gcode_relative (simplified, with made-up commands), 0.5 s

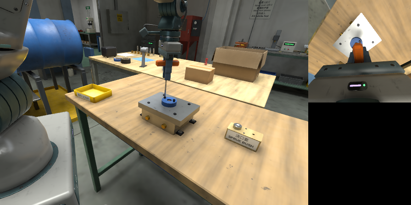R 516 99 181, 0 0 -100, 28 96 0, 17. Base. Camera 216 -352 342, 43 78 -46, 88 -47 4

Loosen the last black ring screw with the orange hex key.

G91 G1 X0.2 Y-0.4 Z0.9 A-0.1 B-0.3 C-63.3 S0.0
